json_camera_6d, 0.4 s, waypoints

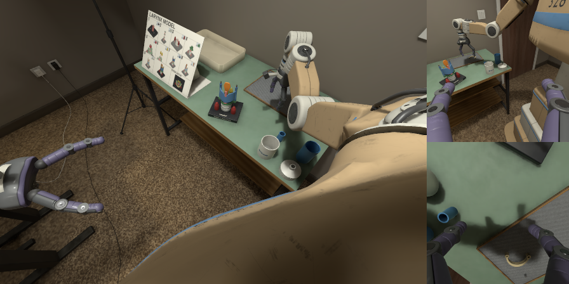R 270 -191 756, 0 54 84, -8 -84 54, 93, tips 0 -55 146, 0 54 147. L -236 59 349, 92 -9 39, 29 83 -48, 126, tips 0 75 146, 0 -74 147. Base. Camera 667, 0 -54 -84
{"right": {"position": [0.270, -0.191, 0.756], "rotation": [-0.997, 0.063, -0.043, -0.076, -0.839, 0.539], "gripper": 0.093, "thumb": [0.000, -0.055, 0.146], "index": [0.000, 0.054, 0.147]}, "left": {"position": [-0.236, 0.059, 0.349], "rotation": [0.277, -0.551, -0.787, 0.288, 0.829, -0.479], "gripper": 0.126, "thumb": [0.000, 0.075, 0.146], "index": [0.000, -0.074, 0.147]}, "base": [0.000, 0.000, 0.000]}

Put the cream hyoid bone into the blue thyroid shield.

{"right": {"position": [0.270, -0.191, 0.756], "rotation": [-0.997, 0.062, -0.044, -0.076, -0.839, 0.539], "gripper": 0.092, "thumb": [0.000, -0.055, 0.146], "index": [0.000, 0.054, 0.147]}, "left": {"position": [-0.236, 0.059, 0.348], "rotation": [0.278, -0.550, -0.788, 0.288, 0.830, -0.478], "gripper": 0.126, "thumb": [0.000, 0.075, 0.146], "index": [0.000, -0.074, 0.147]}, "base": [0.065, -0.015, -0.105]}
